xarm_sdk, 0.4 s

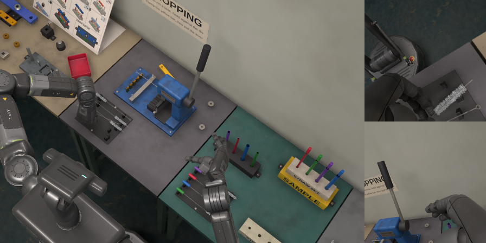R 443 -124 388, 17 82 -55, 98 -17 5, 96, tips 15 -12 123, 21 106 124, 4 106 125, -13 107 122, -28 104 102. L 408 380 71, 54 4 -84, 83 11 54, 0, tips 15 -40 125, 24 -55 125, 7 -53 126, -10 -40 63, -22 -39 57. Base. Camera -132 -425 1799, 38 26 -89, 63 -78 5
right.set_servo_cartesian([443.3, -124.3, 388.0, 174.5, -56.8, 84.8])
right.set_gripper_position(850)
right.move_thumb(14.9, -12.0, 123.1)
right.move_index(21.1, 105.6, 124.2)
right.move_middle(4.0, 106.3, 125.3)
right.move_ring(-12.5, 106.7, 121.6)
right.move_little(-28.1, 104.4, 102.2)
left.set_servo_cartesian([408.1, 379.7, 70.8, 147.0, 1.1, 96.5])
left.set_gripper_position(0)
left.move_thumb(15.1, -39.8, 124.8)
left.move_index(23.9, -54.5, 125.2)
left.move_middle(6.8, -53.2, 125.5)
left.move_ring(-10.0, -40.5, 62.6)
left.move_little(-21.7, -39.3, 56.8)
base.move(0.0, 0.0, 0.0)

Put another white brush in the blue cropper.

right.set_servo_cartesian([444.2, -124.4, 387.4, 174.5, -56.7, 84.8])
left.set_servo_cartesian([435.8, 373.4, 86.8, 155.9, 2.8, 124.3])
left.move_thumb(15.7, -44.1, 123.7)
left.move_index(23.5, -52.5, 124.5)
left.move_middle(6.5, -51.0, 124.7)
left.move_ring(-9.9, -40.1, 62.7)
left.move_little(-21.4, -39.2, 57.1)
